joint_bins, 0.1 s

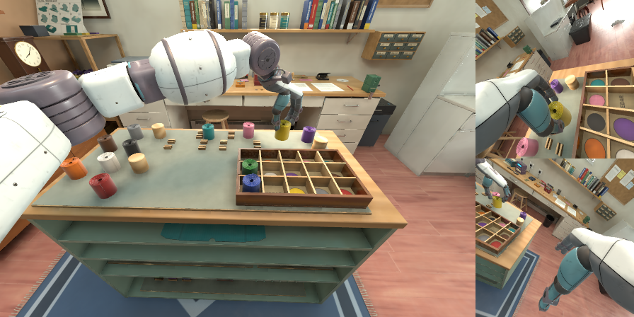R joints 36 81 48 116 89 -103 20, 511 -557 336, 0 0 -100, 100 0 0, 119, tips 21 -14 152, 30 130 154, 6 130 155. L joints 129 23 -83 86 82 -60 15, 844 -119 150, 3 -2 -100, -64 76 -4, 47, tips 22 -22 153, 30 -89 154, 6 -89 154. Torso joints 287. Base. Head 4 38. Camera 262 6 429, 79 6 -61, 7 -100 0

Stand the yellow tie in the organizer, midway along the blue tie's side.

128 128 128 128 128 128 128 255 128 128 128 128 128 128 128 128 128 129 131 127 140 125 127 138 68 128 128 128 128 128 128 128 128 128 128 128 128 128 128 128
